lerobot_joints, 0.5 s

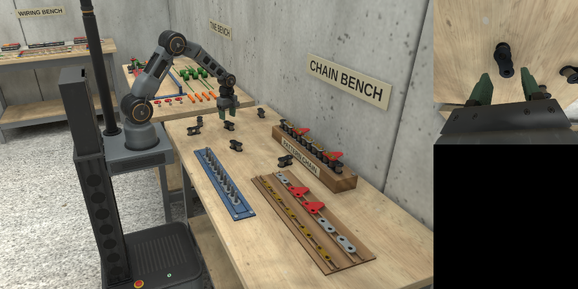R joints -13 32 103 0 45 -95, 509 104 71, 0 0 -100, -95 -32 0, 54. Torso joints 539. Base. Camera -35 -1404 770, 27 84 -47, 95 -32 -4
{"j1.pos": -13.1, "j2.pos": 31.9, "j3.pos": 102.8, "j4.pos": 0.0, "j5.pos": 45.3, "j6.pos": -95.3, "grip.pos": 58, "t1.pos": 539.3, "forward.pos": 0.0, "left.pos": 0.0, "turn_left.pos": 0.0}

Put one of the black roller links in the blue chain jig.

{"j1.pos": -11.5, "j2.pos": 36.7, "j3.pos": 103.0, "j4.pos": 0.0, "j5.pos": 40.3, "j6.pos": -98.2, "grip.pos": 48, "t1.pos": 539.3, "forward.pos": 0.0, "left.pos": 0.0, "turn_left.pos": 0.0}
